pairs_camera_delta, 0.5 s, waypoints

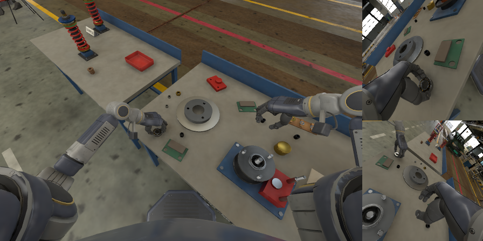R 311 7 523, 0 54 84, -70 -60 38, 30, tips 15 25 124, 24 70 125, 7 70 125, -10 40 66, -22 39 60. L -121 54 719, 0 54 84, -94 28 -18, 38, tips 16 -20 124, 24 -73 125, 6 -73 125, -10 -40 63, -21 -39 57. Base. Head 0 57. Camera 653, 0 -54 -84

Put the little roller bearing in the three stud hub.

R: position x=+0 y=+0 z=+0 rotation rx=-0.4 ry=+0.2 rz=+0.1 grip=+1 thumb thumb_x=+0 thumb_y=+0 thumb_z=+0 index index_x=+0 index_y=+1 index_z=+0 middle middle_x=+0 middle_y=+0 middle_z=+0 little little_x=+0 little_y=+0 little_z=+0 | L: position x=+3 y=-3 z=-8 rotation rx=-0.1 ry=+0.9 rz=+1.5 grip=-15 thumb thumb_x=+2 thumb_y=-29 thumb_z=-8 index index_x=-1 index_y=+14 index_z=-3 middle middle_x=+0 middle_y=+15 middle_z=-5 ring ring_x=+0 ring_y=+0 ring_z=-5 little little_x=+0 little_y=+0 little_z=-3 | base forward=+0 left=+0 turn_left=+0.0
